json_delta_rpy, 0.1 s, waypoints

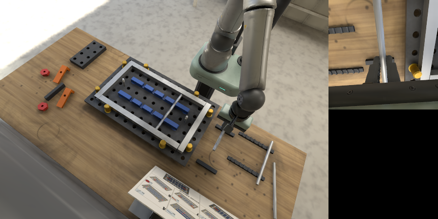R 421 203 123, 0 1 -100, -2 -100 -1, 11. Base. Camera 838 110 807, -45 -21 -87, -52 85 7

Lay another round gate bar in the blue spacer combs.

{"arm": {"position": {"x": 7.3, "y": -97.7, "z": 0.4}, "rotation": {"roll": -0.4, "pitch": -0.5, "yaw": 0.0}, "grip": 0.00}, "base": {"forward": 0.0, "left": 0.7, "turn_left": 0.0}}
